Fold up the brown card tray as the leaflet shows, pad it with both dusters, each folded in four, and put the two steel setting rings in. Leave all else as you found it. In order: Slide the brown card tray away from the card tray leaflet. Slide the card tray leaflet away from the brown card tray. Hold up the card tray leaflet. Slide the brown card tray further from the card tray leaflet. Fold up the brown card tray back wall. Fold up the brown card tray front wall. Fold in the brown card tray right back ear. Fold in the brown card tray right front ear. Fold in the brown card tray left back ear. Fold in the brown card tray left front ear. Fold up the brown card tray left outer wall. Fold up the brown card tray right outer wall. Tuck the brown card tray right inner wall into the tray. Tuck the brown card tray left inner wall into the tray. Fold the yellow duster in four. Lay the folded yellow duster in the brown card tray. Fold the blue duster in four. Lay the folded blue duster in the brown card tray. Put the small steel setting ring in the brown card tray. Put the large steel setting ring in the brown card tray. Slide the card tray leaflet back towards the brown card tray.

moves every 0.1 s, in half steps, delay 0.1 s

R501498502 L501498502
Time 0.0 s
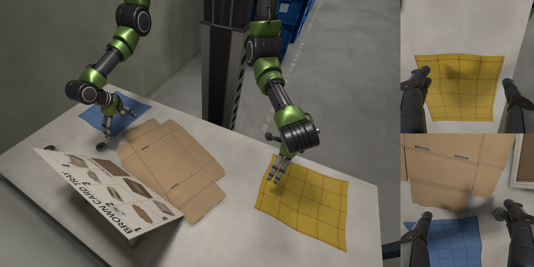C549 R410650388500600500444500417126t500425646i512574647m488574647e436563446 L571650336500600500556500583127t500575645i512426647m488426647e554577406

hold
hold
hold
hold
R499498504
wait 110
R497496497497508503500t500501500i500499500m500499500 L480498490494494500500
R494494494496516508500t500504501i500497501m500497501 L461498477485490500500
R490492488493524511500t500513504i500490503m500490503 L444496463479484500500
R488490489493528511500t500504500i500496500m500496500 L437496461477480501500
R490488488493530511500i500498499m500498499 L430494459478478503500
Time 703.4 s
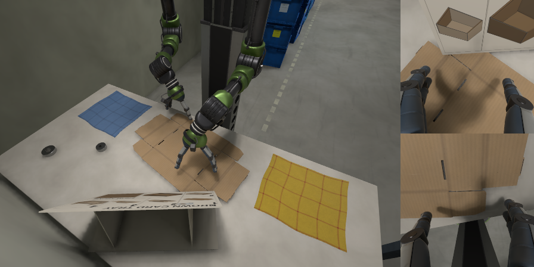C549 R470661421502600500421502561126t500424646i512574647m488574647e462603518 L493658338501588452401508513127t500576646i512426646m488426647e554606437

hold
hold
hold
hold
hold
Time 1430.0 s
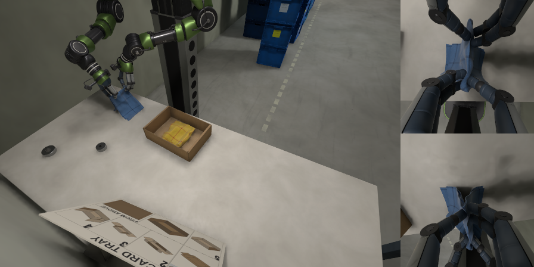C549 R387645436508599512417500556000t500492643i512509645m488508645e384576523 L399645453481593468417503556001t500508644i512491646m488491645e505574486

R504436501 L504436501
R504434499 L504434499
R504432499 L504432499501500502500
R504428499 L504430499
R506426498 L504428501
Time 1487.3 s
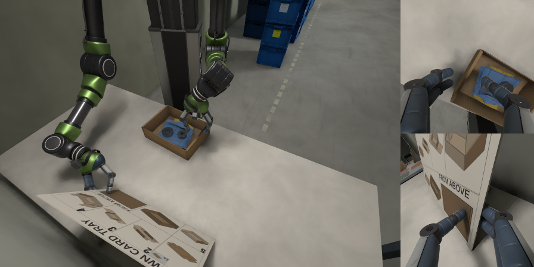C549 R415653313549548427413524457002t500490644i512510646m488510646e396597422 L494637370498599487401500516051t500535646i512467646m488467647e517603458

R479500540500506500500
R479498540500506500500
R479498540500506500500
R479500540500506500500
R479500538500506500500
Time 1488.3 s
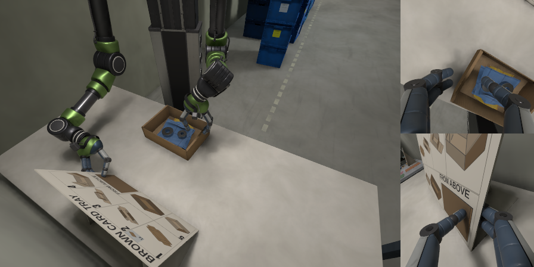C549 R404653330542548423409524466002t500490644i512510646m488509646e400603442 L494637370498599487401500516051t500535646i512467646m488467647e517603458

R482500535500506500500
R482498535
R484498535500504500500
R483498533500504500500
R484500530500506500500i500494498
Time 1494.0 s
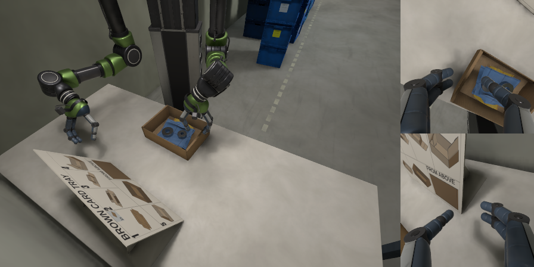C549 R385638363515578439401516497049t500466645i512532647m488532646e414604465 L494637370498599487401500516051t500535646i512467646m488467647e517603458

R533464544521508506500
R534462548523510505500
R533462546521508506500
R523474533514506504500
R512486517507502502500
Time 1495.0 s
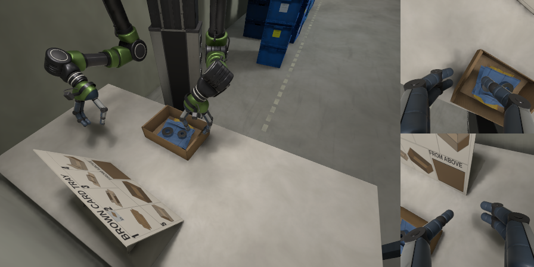C549 R393630375506588453401510506049t500466645i512532647m488532646e417603472 L494637370498599487401500516051t500535646i512467646m488467647e517603458

L497496505
Rt500491500i500510500m500510500 Lt500509500i500490500m500490500
R501498502t500496500i500504500m500504500 L495494506t500503500i500496500m500496500
Rt500490500i500510500m500510500 L495494506t500510500i500490500m500490500
Rt500496500i500504500m500504500 L494492506t500504500i500496500m500496500
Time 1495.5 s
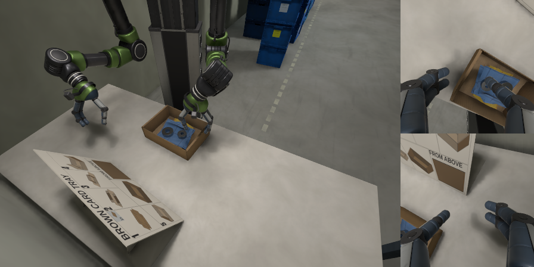C549 R393630375506588453401510506067t500458645i512541647m488541646e417603472 L493637370498599486401500516068t500543646i512458646m488458647e518603458

R501496502t500489500i500511500m500511500 L494492506t500511500i500489500m500489500
Rt500496500i500503500m500503500 L494492506t500504500i500496500m500496500
Rt500490500i500510500m500510500 L494494506t500511500i500489500m500489500
R501498502t500496500i500504500m500504500 L494494506t500504500i500496500m500496500
R501496502t500489500i500511500m500511500 L492494507t500511500i500489500m500489500
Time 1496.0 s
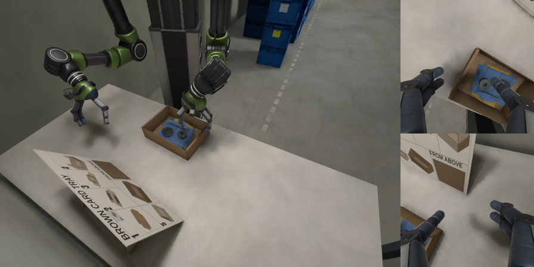C549 R393629375506588453401510506090t500446646i512553647m488553647e417603472 L492635371498599486401500516092t500555646i512446647m488446647e518602459

Rt500496500i500504500m500504500 L494492506t500505500i500495500m500495500
Rt500490500i500511500m500511500 L494494506t500512500i500488500m500488500
Rt500496500i500505500m500505500 L495494506t500505500i500495500m500495500
R501498502t500489500i500511500m500511500 L495494506t500511499i500489499m500489499
Rt500489500i500510500m500512500 L495494506t500509499i500490499m500491499
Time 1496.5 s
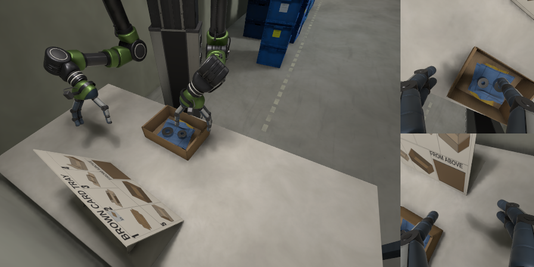C549 R393629375506588453401510506110t500436646i512563647m488563647e417603472 L490634372498599486401500515114t500566646i512436647m488435647e518602459

Ri500509500 Li500492500
R501498502t500495500m500504500 Lt500503500
Ri500502500
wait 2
R500494500 L501496502
R500482500e499484498 L501484502e500484500
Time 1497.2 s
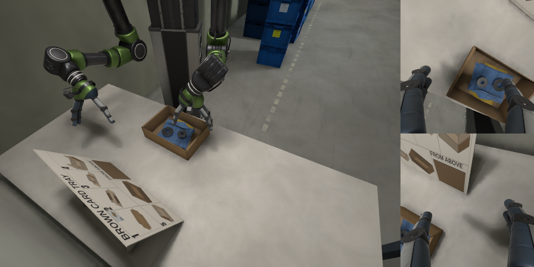C549 R393629375506588453401510506126t500425646i512574647m488574647e417603472 L490634373498599486401500516127t500575645i512426647m488426646e519602459

R500464500e500466500 L501464502e500466500
R501448502e500450500 L501446502e499452498
R501438502e499448498 L501436502e499448496
R501438504e499448498 L501438502e499448496
R501442502e499448498 L501442502e499448498
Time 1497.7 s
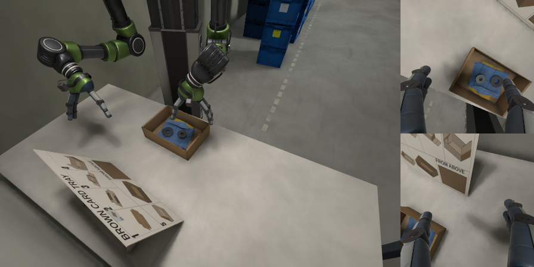C549 R393618375506588453401510506126t500425646i512574647m488574647e417594472 L490623373498599486401500515127t500575645i512426647m488426646e519593459

R501448502e500448500 L501448502e500448500
R501454502e501448502 L501454502e501448502
R501464502e501450504 L501464502e501450504
Re501466504 Le501466504
L501492502
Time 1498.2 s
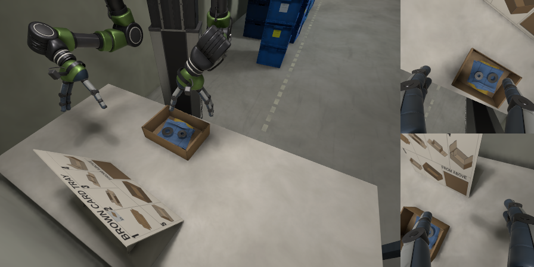C549 R393609375506588453401510506126t500425646i512574647m488574647e417583472 L490614373498599486401500516127t500575645i512426647m488426646e519583459

R501498502
hold
hold
hold
B496500500
B487500500
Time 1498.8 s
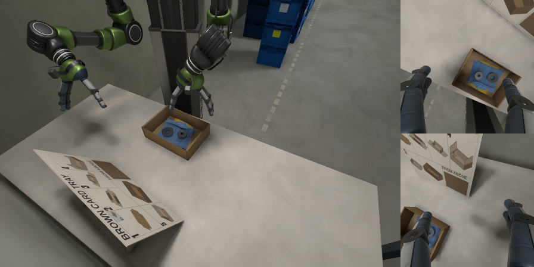C549 R393609375506588453401510506126t500425646i512574647m488574647e417583473 L490614373498599487401500516127t500575645i512426647m488426646e519582460

B474500500
B461500500
B449500501
R502494512 B441500501
B436500501
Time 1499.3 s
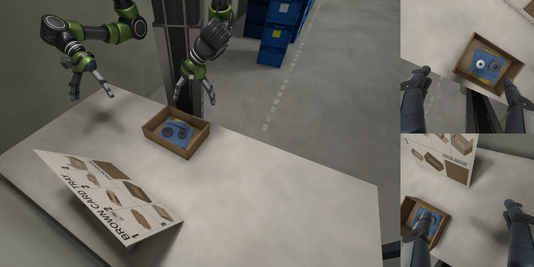C549 R396609396506588453401510506126t500425646i512574647m488574647e421582494 L494613395498599487401500515127t500575645i512426647m488426646e522582482

B435500500
B437500500
B441500500
B448500501
B457500501
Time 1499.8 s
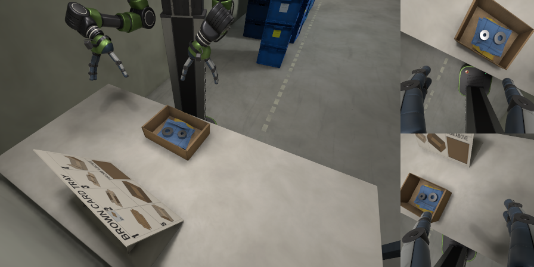C549 R402608428506588453401510506126t500425646i512574647m488574647e425583525 L499613426498599486401500515127t500575645i512426647m488426646e527582513

B469500500
B482500500
hold
hold
hold
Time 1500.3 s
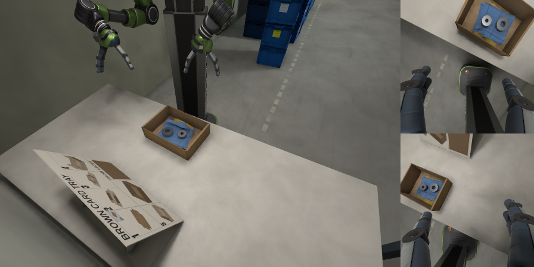C549 R403608437506588453401510505126t500425646i512574647m488574647e427583534 L500613435498599486401500515127t500575645i512426647m488426646e529582521

hold
hold
hold
hold
hold
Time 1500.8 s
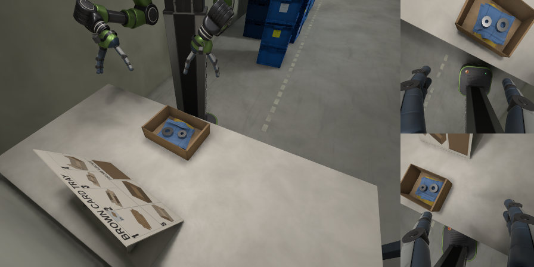C549 R403608437506588453401510505126t500425646i512574647m488574647e427583534 L500613435498599486401500515127t500575645i512426647m488426646e529582522

hold
hold
hold
hold
hold
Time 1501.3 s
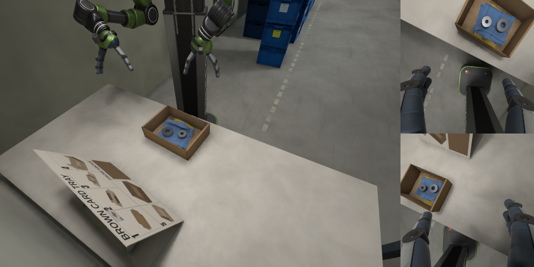C549 R403609436506588453401510505126t500425646i512574647m488574647e427583534 L500614434498599487401500515127t500575645i512426647m488426646e529582522

hold
hold
hold
hold
hold
hold
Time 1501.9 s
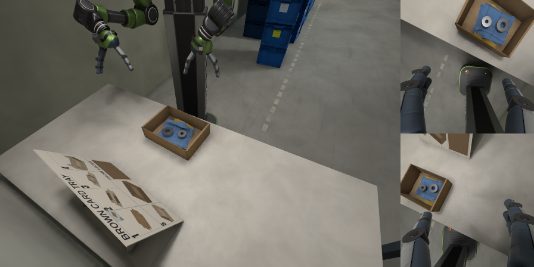C549 R403609436506588453401510505126t500425646i512574647m488574647e427583534 L500614435498599486401500515127t500575645i512426647m488426646e529582522

hold
hold
hold
hold
hold
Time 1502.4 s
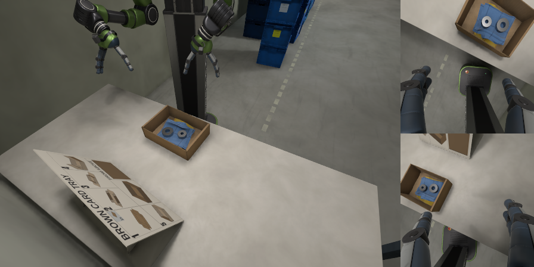C549 R403609436506588453401510505126t500425646i512574647m488574647e427583534 L500614435498599486401500515127t500575645i512426647m488426646e529582522

done
